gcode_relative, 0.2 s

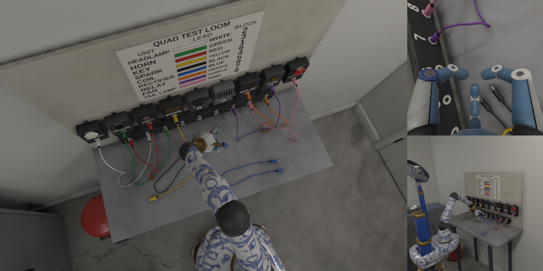R 616 -30 56, 36 -54 -76, -44 63 -64, 26, tips 0 -21 133, 18 10 133, -18 10 132. Base. Camera 258 134 1225, 30 -10 -95, -31 -95 0

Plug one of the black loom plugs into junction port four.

G91 G1 X4.7 Y24.0 Z-9.1 A0.1 B-0.2 C0.2 S25.9
